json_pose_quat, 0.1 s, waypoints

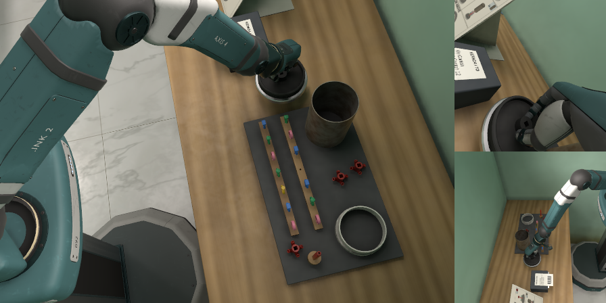R 595 312 92, 1 0 -100, 88 48 1, 12, tips 16 27 124, 15 63 126, 6 45 63. Base. Camera 418 -187 945, 1 36 -93, 97 -22 -8
{"arm": {"position": [0.595, 0.312, 0.092], "rotation": [0.002, 0.509, 0.861, 0.002], "gripper": 0.012, "thumb": [0.016, 0.027, 0.124], "index": [0.015, 0.063, 0.126], "middle": [0.006, 0.045, 0.063]}, "base": [0.000, 0.000, 0.000]}

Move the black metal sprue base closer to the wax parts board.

{"arm": {"position": [0.568, 0.313, 0.093], "rotation": [-0.001, 0.522, 0.853, 0.000], "gripper": 0.000, "thumb": [0.017, 0.047, 0.118], "index": [0.019, 0.040, 0.117]}, "base": [0.000, 0.000, 0.001]}
